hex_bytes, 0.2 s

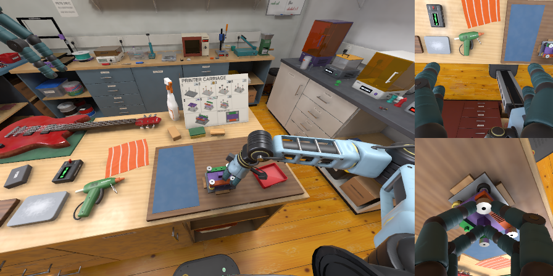R 88 497 280, -25 96 13, -45 0 -89, 15, tips 18 -15 130, 19 16 131, -19 6 127, -19 -6 127. L -372 97 282, 0 100 0, 98 0 17, 112, tips 19 66 131, 19 -66 131, -19 -66 131, -19 66 131. Base. Head -10 45. Camera 1449, 0 71 70, 100 0 0

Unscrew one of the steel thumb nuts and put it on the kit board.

81284E7FC66C7F32E8FFF800800800800800800800800800800800800800800800800800800000800800800800800800800800800800800800800800800800800
